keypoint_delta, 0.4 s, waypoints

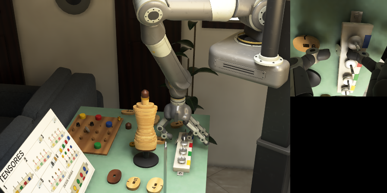R 124 954 1477, 0 100 0, 99 0 -16, 36, tips 0 -31 158, 30 125 157, 0 28 160, -30 124 157. Base. Camera 981, -1 45 89, 100 1 0

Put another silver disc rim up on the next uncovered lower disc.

R468499503495499503504500501t500500500i500499501m500500500r500500500 B500500500
